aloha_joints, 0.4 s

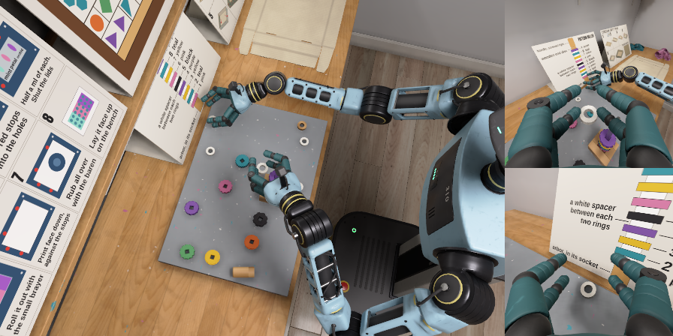R joints 40 9 -7 52 62 -38 33, 749 -183 78, 80 47 -37, 50 -86 0, 60, tips 19 -38 131, 19 38 131, -19 38 131, -19 -38 131. L joints 36 29 -26 124 49 -66 97, 534 37 302, 64 -67 -38, -72 -70 0, 21, tips 19 19 131, 19 -18 131, -19 -19 131, -19 19 131. Torso joints 685. Base. Camera 463 433 1264, 9 -37 -93, -97 -26 1
[0.625, 0.510, -0.461, 2.164, 0.847, -1.149, 1.690, 0.19, 0.019, 0.019, 0.131, 0.019, -0.018, 0.131, -0.019, -0.019, 0.131, -0.019, 0.019, 0.131, 0.695, 0.161, -0.115, 0.904, 1.084, -0.658, 0.581, 0.53, 0.019, -0.038, 0.131, 0.019, 0.038, 0.131, -0.019, 0.038, 0.131, -0.019, -0.038, 0.131, 0.685, 0.000, 0.000, 0.000]

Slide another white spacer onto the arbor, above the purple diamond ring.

[0.614, 0.468, -0.524, 2.240, 0.802, -1.176, 1.735, 0.19, 0.019, 0.019, 0.131, 0.019, -0.019, 0.131, -0.019, -0.013, 0.130, -0.019, 0.014, 0.130, 0.696, 0.161, -0.115, 0.903, 1.084, -0.658, 0.580, 0.54, 0.019, -0.038, 0.131, 0.019, 0.038, 0.131, -0.019, 0.038, 0.131, -0.019, -0.038, 0.131, 0.685, 0.000, 0.000, 0.000]
